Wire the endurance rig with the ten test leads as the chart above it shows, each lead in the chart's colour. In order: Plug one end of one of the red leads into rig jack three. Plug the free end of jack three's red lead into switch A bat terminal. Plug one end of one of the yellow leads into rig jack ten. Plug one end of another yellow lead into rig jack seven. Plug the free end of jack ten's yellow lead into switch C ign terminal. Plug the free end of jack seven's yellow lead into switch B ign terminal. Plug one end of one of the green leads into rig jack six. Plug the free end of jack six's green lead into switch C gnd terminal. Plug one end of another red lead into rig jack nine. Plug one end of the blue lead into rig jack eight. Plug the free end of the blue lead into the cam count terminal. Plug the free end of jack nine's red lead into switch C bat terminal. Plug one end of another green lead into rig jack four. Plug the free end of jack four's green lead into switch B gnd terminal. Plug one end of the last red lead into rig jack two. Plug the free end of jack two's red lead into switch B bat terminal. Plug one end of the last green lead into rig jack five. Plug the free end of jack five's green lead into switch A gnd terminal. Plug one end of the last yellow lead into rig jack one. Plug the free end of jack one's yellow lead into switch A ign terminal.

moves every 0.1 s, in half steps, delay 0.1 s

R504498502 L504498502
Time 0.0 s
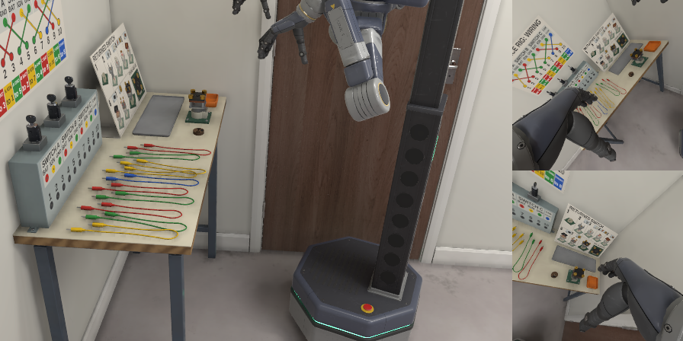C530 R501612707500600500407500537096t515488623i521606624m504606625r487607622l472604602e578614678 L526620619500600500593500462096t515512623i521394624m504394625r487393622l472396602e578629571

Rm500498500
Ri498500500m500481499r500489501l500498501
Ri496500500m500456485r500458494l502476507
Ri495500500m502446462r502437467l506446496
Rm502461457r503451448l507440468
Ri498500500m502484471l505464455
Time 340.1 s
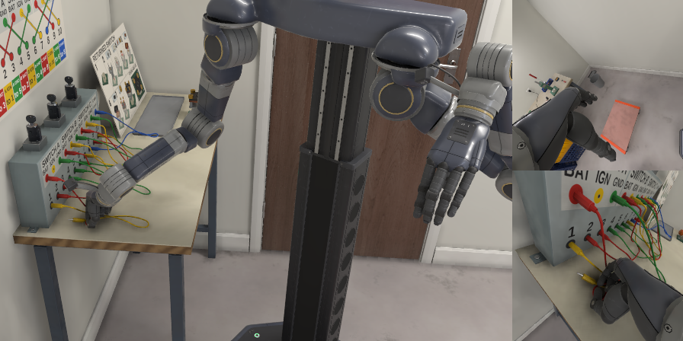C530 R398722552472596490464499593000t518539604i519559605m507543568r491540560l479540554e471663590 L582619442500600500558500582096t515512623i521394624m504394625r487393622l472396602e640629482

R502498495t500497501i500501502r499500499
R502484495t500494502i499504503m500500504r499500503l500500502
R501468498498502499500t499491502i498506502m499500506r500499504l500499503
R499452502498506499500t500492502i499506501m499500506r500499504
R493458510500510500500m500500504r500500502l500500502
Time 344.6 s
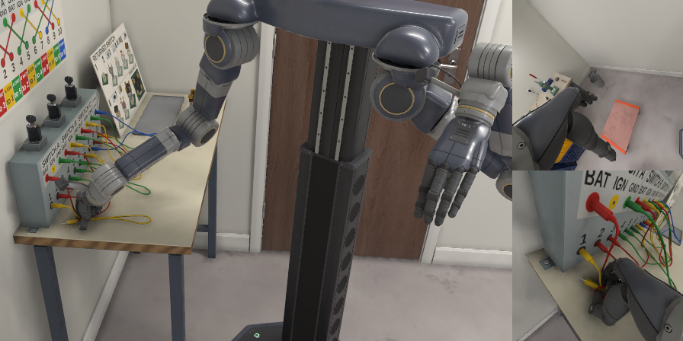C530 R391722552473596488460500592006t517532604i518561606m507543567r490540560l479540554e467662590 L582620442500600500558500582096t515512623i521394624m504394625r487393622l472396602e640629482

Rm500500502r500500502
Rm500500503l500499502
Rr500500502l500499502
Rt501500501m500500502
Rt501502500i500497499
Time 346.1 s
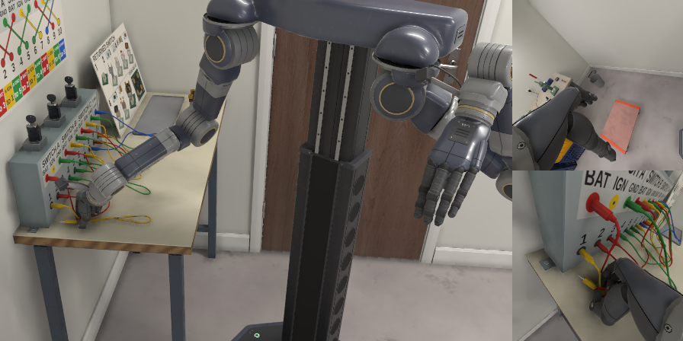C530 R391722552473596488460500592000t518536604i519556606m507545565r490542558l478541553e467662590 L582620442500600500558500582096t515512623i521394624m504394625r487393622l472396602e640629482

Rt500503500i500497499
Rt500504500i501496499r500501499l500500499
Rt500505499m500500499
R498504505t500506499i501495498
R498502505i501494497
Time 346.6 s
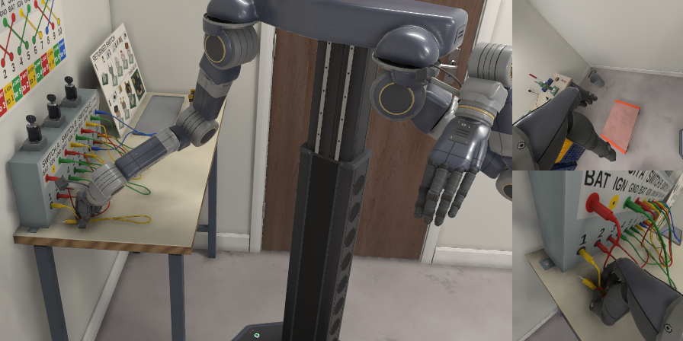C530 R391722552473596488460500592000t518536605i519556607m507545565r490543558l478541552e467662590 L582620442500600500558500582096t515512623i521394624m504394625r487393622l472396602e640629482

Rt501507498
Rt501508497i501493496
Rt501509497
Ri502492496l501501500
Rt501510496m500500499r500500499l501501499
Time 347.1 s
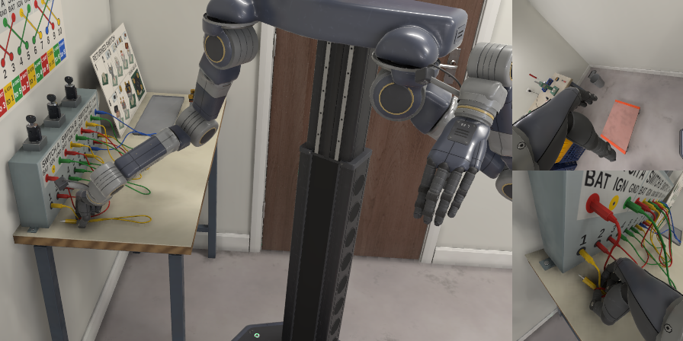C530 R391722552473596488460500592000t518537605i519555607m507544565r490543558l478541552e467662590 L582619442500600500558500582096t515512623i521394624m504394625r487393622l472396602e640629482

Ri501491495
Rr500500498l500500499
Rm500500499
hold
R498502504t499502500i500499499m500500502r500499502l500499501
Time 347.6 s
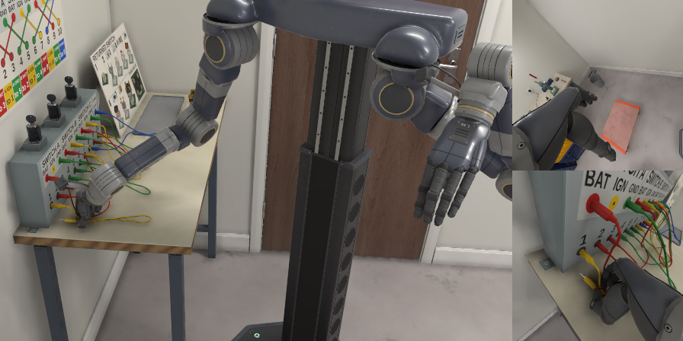C530 R391722552473596488460500592000t518537605i519554607m507545563r490543556l478541551e467662590 L582619442500600500558500582096t515512623i521394624m504394625r487393622l472396602e640629482

R498500504t498488504i498514502m500497504r500498506l501499503
R498498504t497480505i497523503m500499506r500499508l501498507
R500496504t497477504i497523503m500500506r500499507l500499504
R504496502t498479502i498516501m499501506
R506494501t498481501i498513500m499500505l500500502
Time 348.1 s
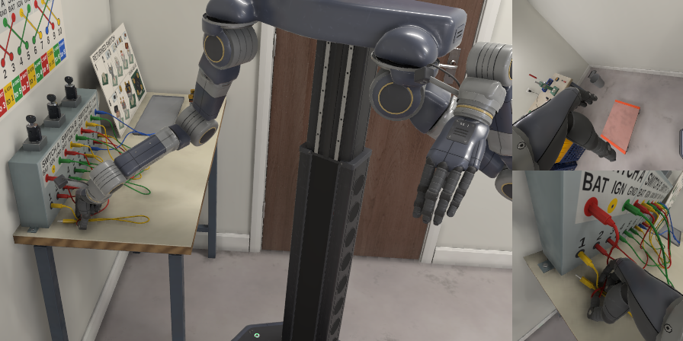C530 R391721552473596488461500592029t515517609i516577610m506543572r490540565l478539557e468662591 L581619442500600500558500582096t515512623i521394624m504394625r487393622l472396602e640629482

R509492504t500493500i499509499m500500503l501499502
R507490508t500501501i499505500l500500502
R507488508t500504501
R507488508t500503500i500501500l500500501
R509488509i500499500
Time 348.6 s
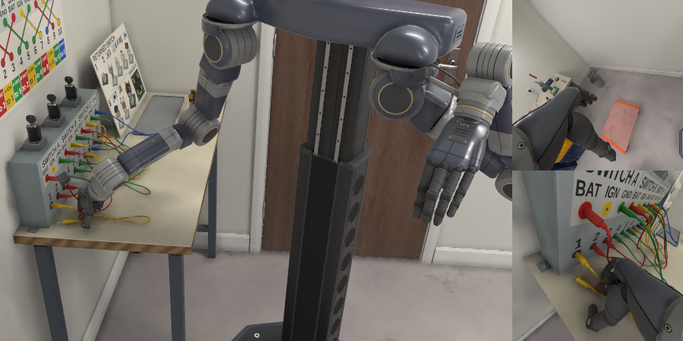C530 R393719553473596488460500592037t515512610i515585610m506543575r490540566l478539559e470662592 L581619442500600500558500582096t515512623i521394624m504394625r487393622l472396602e640629482

R508488506t500501500i500498500
R507486503i500497500
R507482499
R509470495i500498500e495496506
R510460492
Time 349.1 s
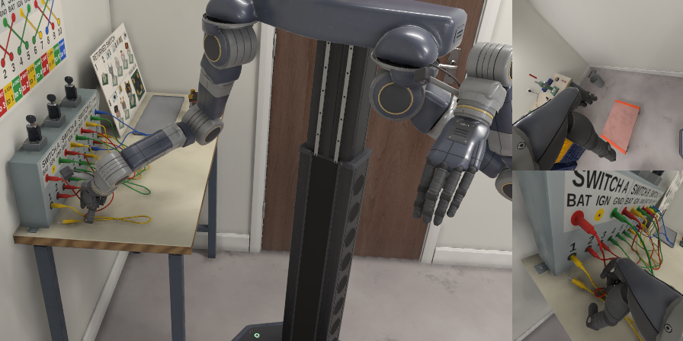C530 R395714553473596488460500592034t515513610i515582610m506543575r490540566l479539559e471661593 L581619442500600500558500582096t515512623i521394624m504394625r487393622l472396602e640629482

R513456491i500499500
R515458491i500499500
R512464492
R509474495
R505486498
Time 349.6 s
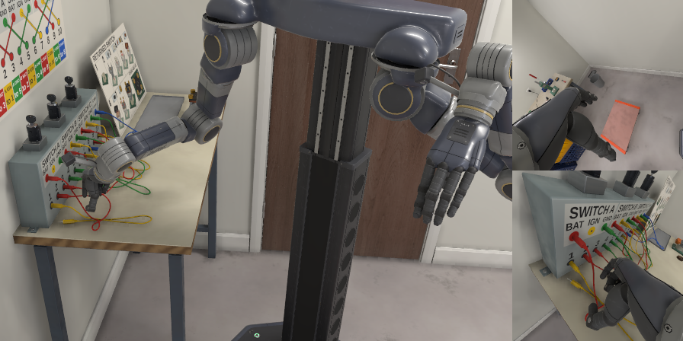C530 R398703551473596488461500592034t515513610i515580610m506543575r490540566l479539559e470661593 L581619442500600500558500582096t515512623i521394624m504394625r487393622l472396602e640629482

hold
hold
hold
hold
hold
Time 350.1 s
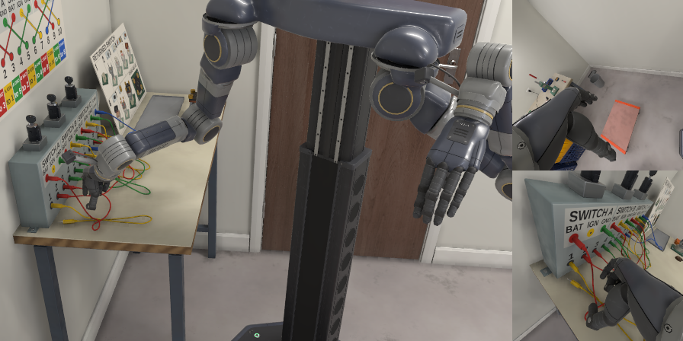C530 R398703551473596488460500592033t515513610i515580610m506543575r490540566l479539559e470661593 L581619442500600500558500582096t515512623i521394624m504394625r487393622l472396602e640629482

hold
hold
R512496503t501501499i501498498
R529494504t502510497i502490497
R542494508501504498500t502511497i502488498e519500511
R550494512502508496500t501510498e519500511
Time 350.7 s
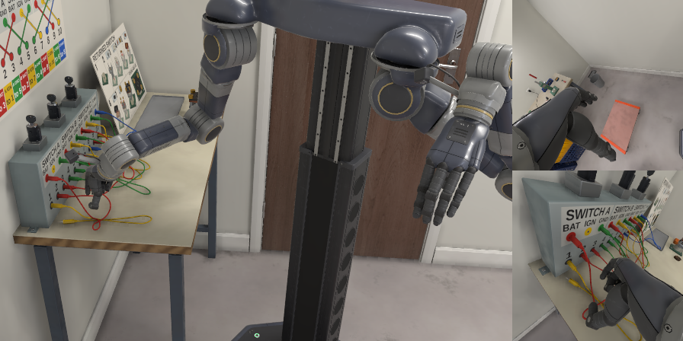C530 R402702551473596488461500592025t516519608i517574608m506543575r490540566l479539559e473661595 L581619442500600500558500582096t515512623i521394624m504394625r487393622l472396602e640629482

R552500517502508496500t501508499i501492500e524498515
R549510522500508496500e524496520
R547516528501510494500t500504500i500495500e522492523
R545520527502510495500t500498500i500498499e519490522
R539526525502508496500t500500499i501494498m500500498r500500499l500500499
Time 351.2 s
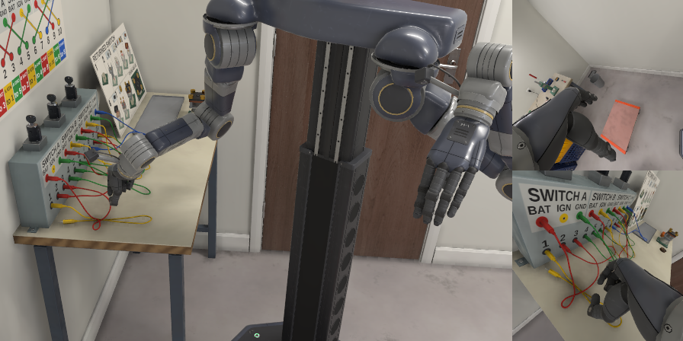C530 R416704557476597492469500595009t517530607i518563608m506543575r490540566l479539559e479660601 L582619442500600500558500582096t515512623i521394624m504394625r487393622l472396602e640629482

R534534522502508496500t500502500i500499500m499500500r500500501l501500500
R522544514501508494500t500504500
R510552507501508494500t500502499i500499499m500501500r499500500
R505554502502506496500t501505497i501494497m501500497r500500497l500500498e501508487
R502552501501504498500t500500499i500499500m501500500r499500500l499500500e498506490
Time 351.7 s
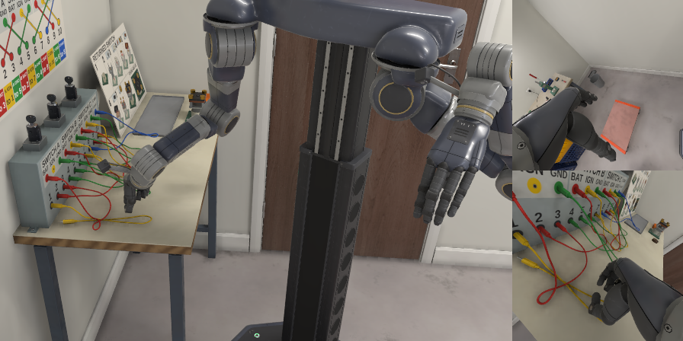C530 R422716561479598495476500597005t517532606i518560607m506544574r490540566l479539559e482660601 L582619442500600500558500582096t515512623i521394624m504394625r487393622l472396602e640629482

R500536500t500500502i500503502m500500501r500500501l500500501
R499520502i499504502
R499508502
Rt500499501
hold
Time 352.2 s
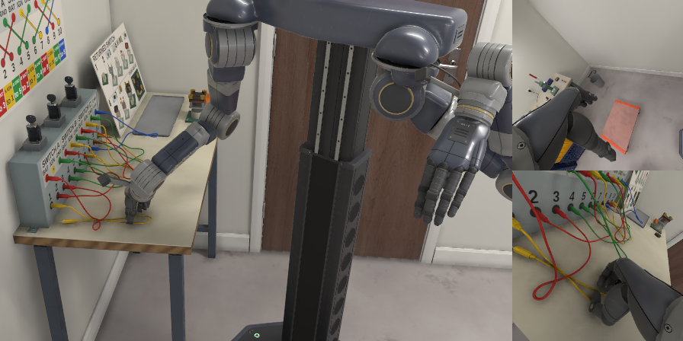C530 R423722560479598495477500597004t518533606i518561607m506544574r490540566l479539560e482661600 L582619442500600500558500582096t515512623i521394624m504394625r487393622l472396602e640629482

hold
Rt500504501i501496501
hold
Ri501495500
Ri500495500
Ri500495500
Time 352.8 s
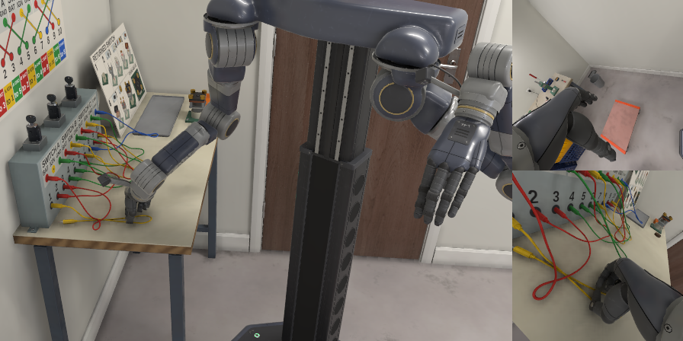C530 R423722560480598495477500597000t518536606i519556608m506544574r490540566l479539560e482661600 L582620442500600500558500582096t515512623i521394624m504394625r487393622l472396602e640629482

Rt499497500i500496500
Ri500496500
Ri501496500
Rt500498501i501496500
Rt500500501i500500501
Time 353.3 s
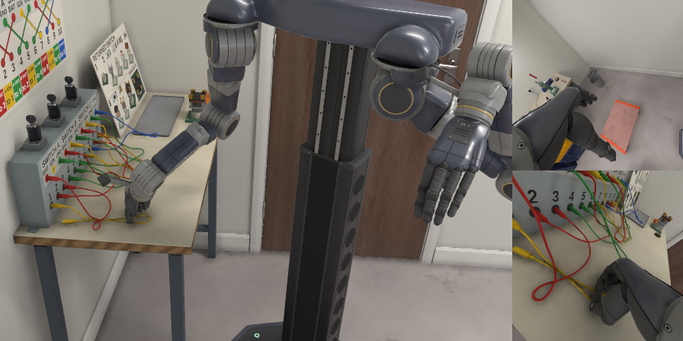C530 R422722561480598495477500597000t518535605i520549607m506544574r490540566l479539560e482661600 L582619442500600500558500582096t515512623i521394624m504394625r487393622l472396602e640629482

Rt500503500i500498499m500500499r500500499l500500499
Rt500506498i500496497m500500497r500500497l500500497
Rt501507498i501495497l501500497
R501504503m500500497r500500497l501501497
Rm500500497r500500497l501501497
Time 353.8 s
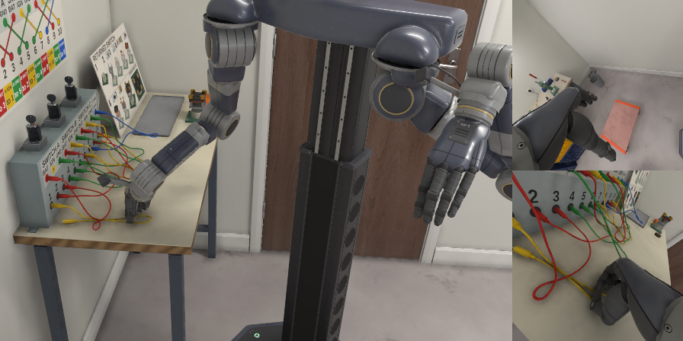C530 R423722560480598495477500597000t518536605i521549607m506544571r490540563l479539556e482661600 L582619442500600500558500582096t515512623i521394624m504394625r487393622l472396602e640629482

Ri500494496m500500497r500500497
Rm500500497r500500497l500500498
Rt501511495i501490493m500500497r500501497l500500498
Rt502516491i503486489m500500497l500501498
Rt502517491i503485489m500500497r500501498
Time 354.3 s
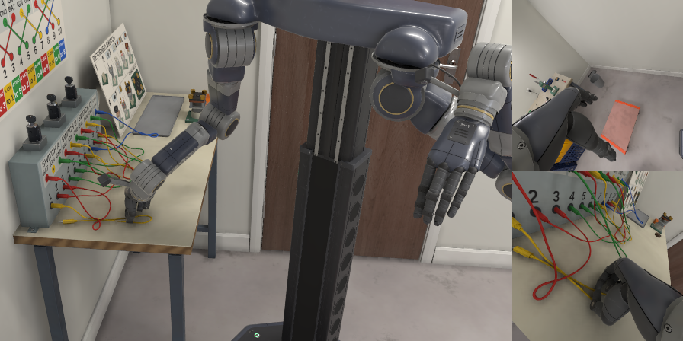C530 R423722560480598495477500597000t518537605i520549607m506544566r490541558l479540553e482661600 L582619442500600500558500582096t515512623i521394624m504394625r487393622l472396602e640629482

Rm500501498l500501499
Rm500501498r500501499l500501499
Rt502517490i503485488
Rr499501499
Rr499501499
hold
R507504503500502500500t502514492i503487490r500501499
R516504503500506500500t501512494i502489492
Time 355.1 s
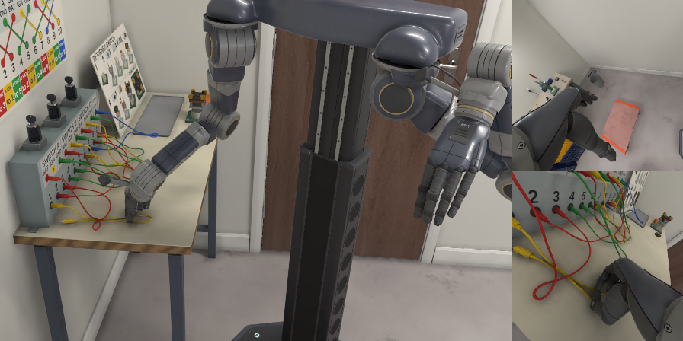C530 R423722560479598495477500597000t518537606i520549607m507545563r490542556l478542551e483661600 L582619442500600500558500582096t515512623i521394624m504394625r487393622l472396602e640629482

R529502504501508498500t501511495i502490493
R539502502501508498500t501510496i502491494
R545504503500510500500t501509496i502492494
R545504503500510500500t501508496
R546504506501508498500i502492495e503494512
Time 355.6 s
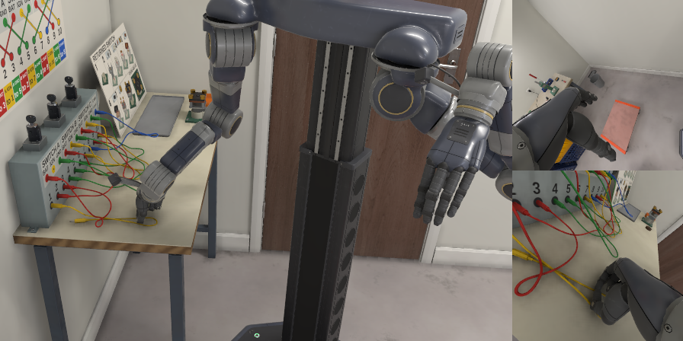C530 R433722561479598497486500599000t517537606i519549608m507545563r490543556l478542551e485660601 L582619442500600500558500582096t515512623i521394624m504394625r487393622l472396602e640629482

R546504506499508497500t501508497e502492514
R544504509499510497500i502493495e510494511
R543504511501510498500t501507497e523496506
R544504514501508498500e532498506
R544504514500508500500e534496507
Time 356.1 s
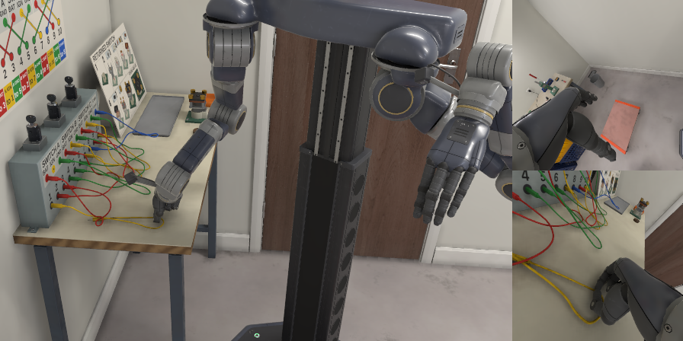C530 R444722563479598498494500600000t517537606i519549607m507545563r490543556l478542551e489659604 L582619442500600500558500582096t515512623i521394624m504394625r487393622l472396602e640629482

R544504514500508500500e535496505
R544504514501508498500e535494505
R538504513501510498500e530496503
R528504511501510498500e525498498
R516504507501506498500e517500497
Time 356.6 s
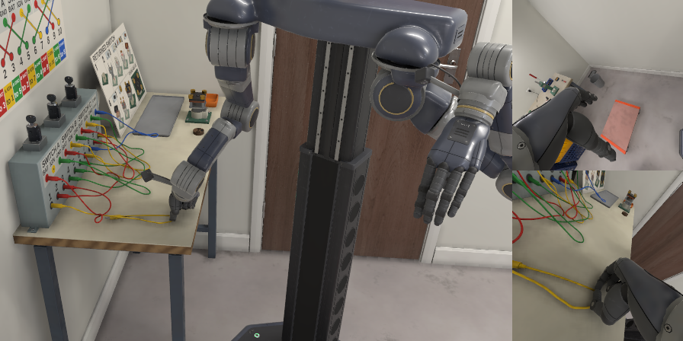C530 R454722566479598500502500600000t517537606i519549607m507545563r490543556l478542551e498657605 L582619442500600500558500582096t515512623i521394624m504394625r487393622l472396602e640629482

hold
hold
hold
R499488502500498500500t501506498i501495497m500500501r500500501e511498501
R492474503499494502500t500502499i500502499m500500502r500498503l501499503e522498499
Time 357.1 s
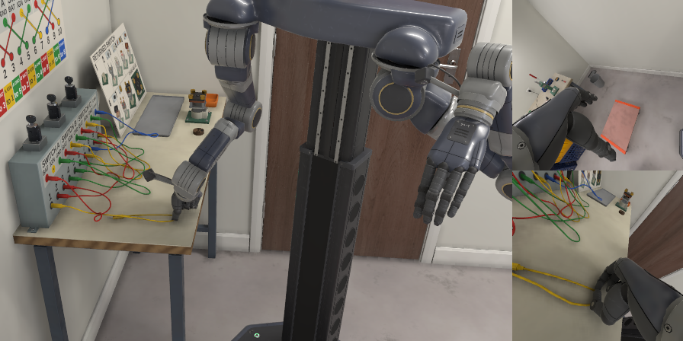C530 R455721566479598501503500600000t517537606i519549608m507545563r490543556l478542551e499657605 L582619442500600500558500582096t515512623i521394624m504394625r487393622l472396602e640629482

R475462502500490504500t500497500i499510500m500499506r500498506l501497505e527500493
R458458496499486506500t500495500i498512500m500499510l500499504e525506483
R438470491499486506500i499510501l500499502e515514472
R423486491499486506500t500497501m500500505r500500502l500500502e500520467
R415496490499484506500i500501500r500500502
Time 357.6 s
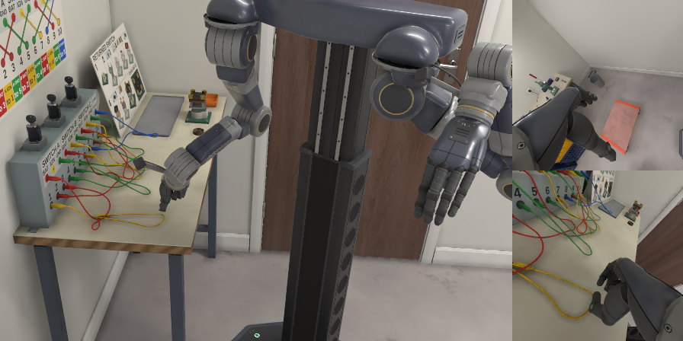C530 R441713564475597497491501600006t517532606i518562608m507544573r490541562l479539557e504660599 L582619442500600500558500582096t515512623i521394624m504394625r487393622l472396602e640629482

R419500489499484506500r500500502l500500502
R431508493499484506500r500500502l500500502
R444516497498484508500r500500502
R462516500498484508500
R479512502499486506500
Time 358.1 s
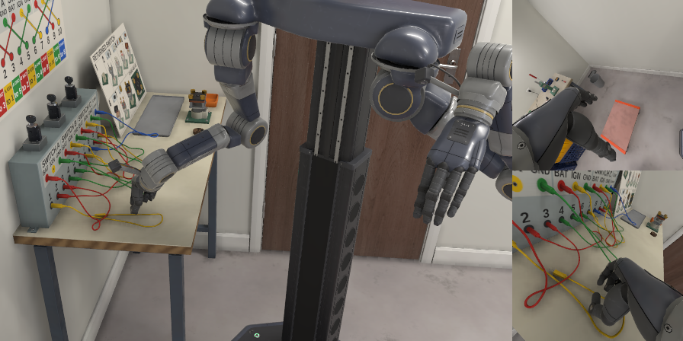C530 R424715562470595492476500597006t517532607i518562608m507544574r490541565l478539559e502663594 L582619442500600500558500582096t515512623i521394624m504394625r487393622l472396602e640629482

R492506503500492504500
hold
hold
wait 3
R499502502
hold
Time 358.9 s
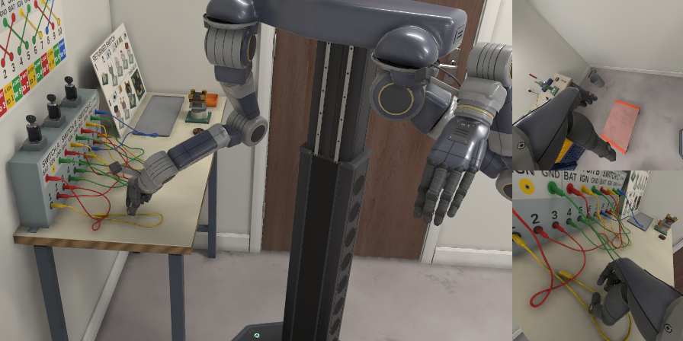C530 R423716562469595491472500596006t517532607i518562608m507544574r490541566l478539559e502663595 L582619442500600500558500582096t515512623i521394624m504394625r487393622l472396602e640629482

hold
hold
R512502499499498497500t500505500i500495500
R525506494501498494500
R536508492502498492500i500495500
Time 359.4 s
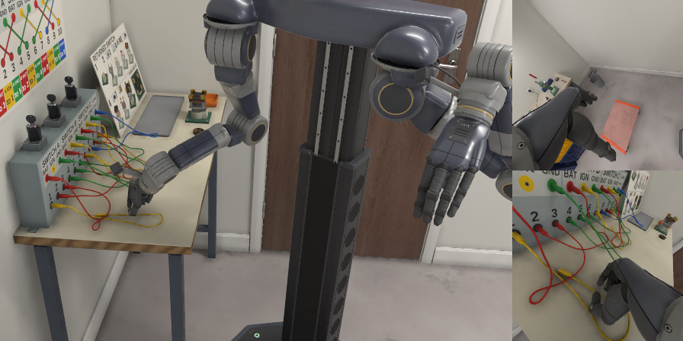C530 R425717562471595491472500596001t517535607i518559608m507544574r490541566l478539559e502662596 L582619442500600500558500582096t515512623i521394624m504394625r487393622l472396602e640629482

R542510491502498492500i501495500
R544518491503498493500t500501500i501495500
R540524494503498493500t500501500i501495500e494494513
R529522498502498492500t500503500
R520516500502498492500t500504500
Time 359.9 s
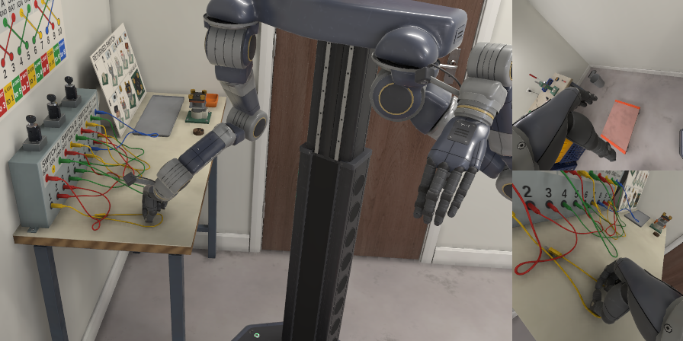C530 R436722560478597493470500595000t517538607i519552608m507544574r490541566l478539559e501661599 L582619442500600500558500582096t515512623i521394624m504394625r487393622l472396602e640629482

R517508506501498494500t500504499i500497499
R524506511t500504500i500496498
R532504517t500504500
R538504522
R539506526t500504500
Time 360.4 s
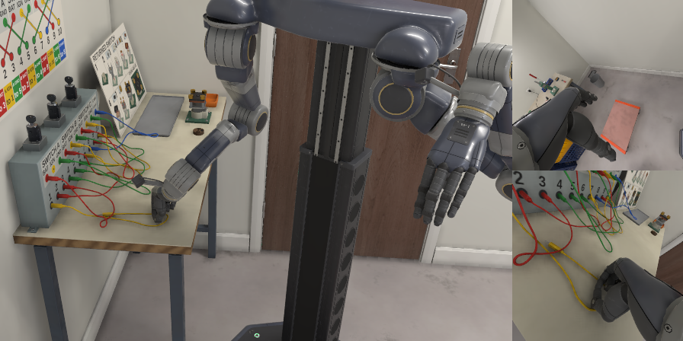C530 R443722562480598493469500595000t518541607i519551608m507544574r490541566l478539559e503657604 L582620442500600500558500582096t515512623i521394624m504394625r487393622l472396602e640629482

R539506531
R538506533t499504500i500499500e508472535
R535506534e507470534
R533506535t499505499
R534506537i500499499
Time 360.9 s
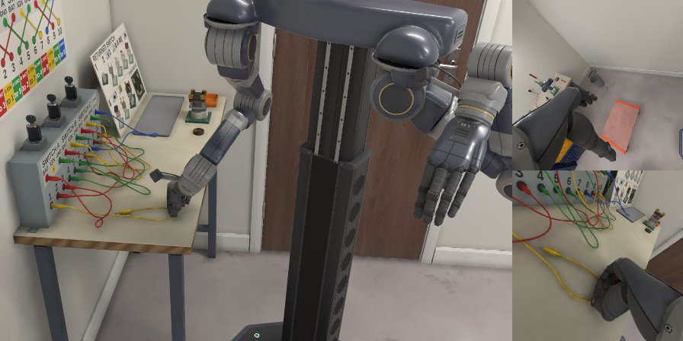C530 R453722570480598493469500595000t518542607i519553609m507544574r490541566l478539559e506650613 L582619442500600500558500582096t515512623i521394624m504394625r487393622l472396602e640629482

R534506536
R533506533t500501498i501497498
R527506528t500503497i501494497m500500498r500500499l501500499
R518506519t500506496i501493496m500500497r500500497l501500497
R507502510i501493496m500500497
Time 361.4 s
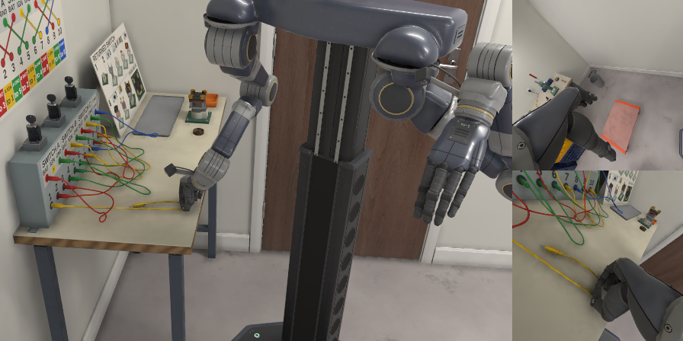C530 R459722577480598493469500595000t519541606i519552607m507544572r490541564l479539558e509643618 L582619442500600500558500582096t515512623i521394624m504394625r487393622l472396602e640629482

R498498504i501494497m500500497r500500497l501500497
R495492502m500500497r500500497e493500501
R494484499m500500497l500500498
R486470496t500506497i501495497m500500497r500500497l500500498
R479458493t500504498i501496498m500500497l500500498
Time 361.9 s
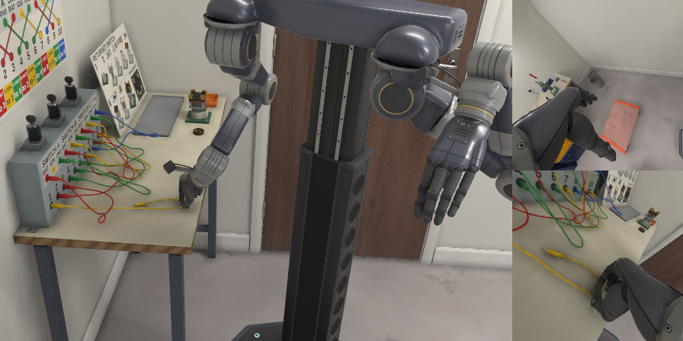C530 R458718576480598493469500595000t518542607i519552608m507544568r490540560l479539554e509643619 L582619443500600500558500582096t515512623i521394624m504394625r487393622l472396602e640629482

R484464493i501497498m500500497r500501498l500501499
R489478495t500505498i501496498m500501498l500501499
Rt500505497l500501499
R497498501t501506497i501494497m500501499r500501499l500501499
Rt501507496m500500499r500501498l500501499
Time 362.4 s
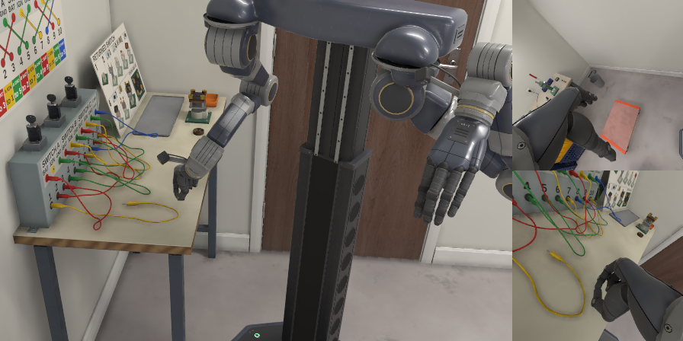C530 R455713575480598493469500595000t518542607i520552608m507545564r490542558l478541552e509643618 L582619442500600500558500582096t515512623i521394624m504394625r487393622l472396602e640629482

Ri501493496m500500499l500501499
Rt501505497i500496497m500500498r499501498l500501498
Rt500502498i499498498m499500500r499501500l501500500
Ri499498499m500499502r500500502l501499502
Ri500498499m500499504r500499503l501499503
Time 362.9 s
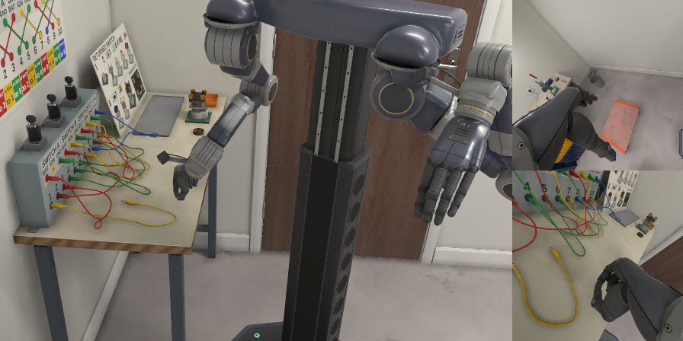C530 R455713575480598493469500595000t517541606i519552608m506544564r490543557l479541552e509643618 L582619442500600500558500582096t515512623i521394624m504394625r487393622l472396602e640629482

R497500501m500500502
R478496501499506502500t500499499i500501499m500500502r500500502
R453492503500514504500t500494500i499507500m500498504r500500502l501498503e493528477
R429490505499520506500t500490500i499511500m500498505r500497504l500499503e487544461
R413486507501526507500m500500507r500497504e486556443
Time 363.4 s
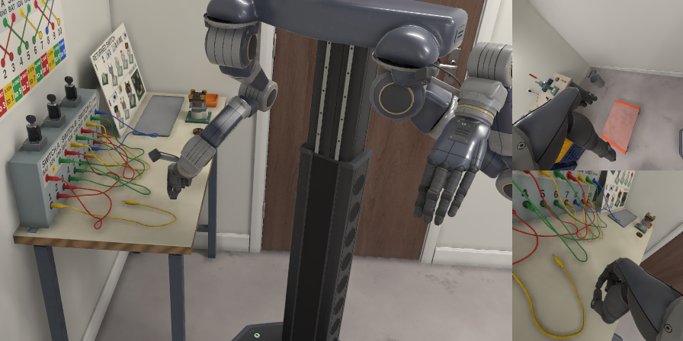C530 R446711576477597495478500597000t517536606i518559608m507542570r490541561l479539556e508649614 L582619443500600500558500582096t515512623i521394624m504394625r487393622l472396602e640629482

R405486505500530509500r500498503l500500502e480564427
R408490504499530511500r500500502
R432512504500528509500l500500502
R459536503500528509500r500501501l500500502
R481538502499530511500i500499500r500501501
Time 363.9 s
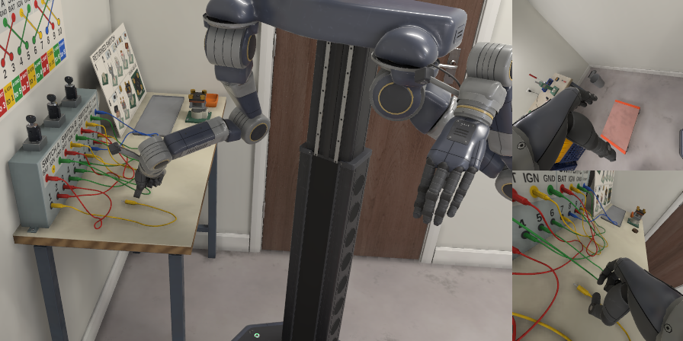C530 R425713577469595502505499600007t517531606i518564608m507543575r490539565l478540559e503663593 L581619442500600500558500582096t515512623i521394624m504394625r487393622l472396602e640629482

R495526502499528511500r500501501
R499512502501518507500
hold
hold
R503512499500504500500
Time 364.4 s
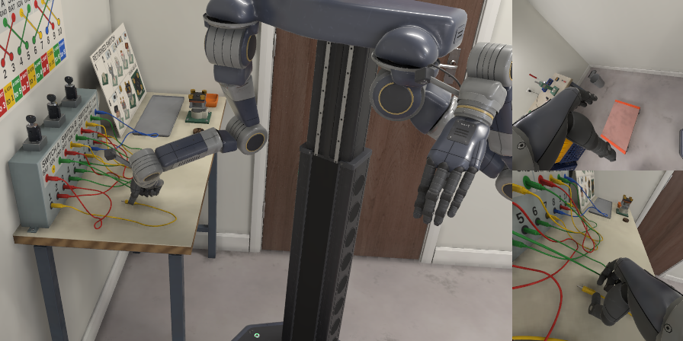C530 R424716577465593507519500598007t517531606i518563608m507543575r490540566l478540559e502665588 L582619442500600500558500582096t515512623i521394624m504394625r487393622l472396602e640629482

R503522497500506500500
R503526497500508500500
R501526498498508499500
R499520502
R498512504500502500500
